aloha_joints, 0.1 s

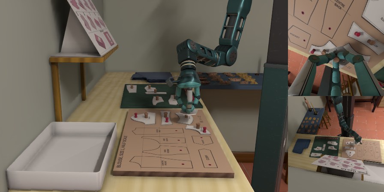R joints -71 11 97 31 -82 134, 152 397 90, -3 -2 -100, 52 -86 0, 8, tips 0 -11 152, 12 7 152, -11 6 152. Torso joints 766. Base. Camera -304 1450 455, 52 -81 -27, -84 -54 0
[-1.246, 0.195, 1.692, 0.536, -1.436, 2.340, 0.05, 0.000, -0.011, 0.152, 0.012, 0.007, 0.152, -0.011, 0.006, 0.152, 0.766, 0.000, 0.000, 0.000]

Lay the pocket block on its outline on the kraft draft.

[-1.385, 0.318, 1.506, 0.536, -1.362, 2.304, 0.00, 0.000, -0.004, 0.148, 0.001, 0.000, 0.146, 0.000, 0.000, 0.145, 0.766, 0.000, 0.000, 0.000]
